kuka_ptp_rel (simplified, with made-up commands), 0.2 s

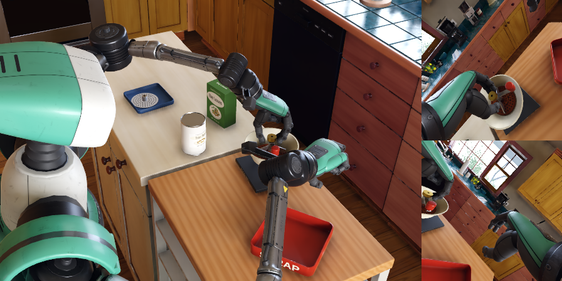R joints 81 36 -61 105 39 -58 37, 626 -11 171, 44 18 -88, 76 45 47, 44, tips 15 17 124, 24 76 125, 6 76 125, -10 40 66, -21 39 60. L joints 114 57 -98 103 73 -65 43, 591 209 114, -1 2 -100, -99 13 1, 28, tips 15 -25 124, 24 -67 125, 6 -68 125, -10 -42 60, -22 -40 55. Torso joints 195. Base. Camera 136 -771 922, 23 76 -61, 96 -29 0

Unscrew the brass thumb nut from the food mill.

R: PTP_REL {A1 -0.02, A2 0.03, A3 0.01, A4 -0.05, A5 0.05, A6 0.07, A7 -0.04}
R: GRIP(44.1)
L: PTP_REL {A1 -3.62, A2 0.70, A3 3.99, A4 -6.05, A5 15.92, A6 4.17, A7 -31.82}
L: GRIP(28.2)
L: SET_ring({ring_x 0.0, ring_y 0.7, ring_z 2.6})
L: SET_little({little_x 0.8, little_y 1.2, little_z 3.2})
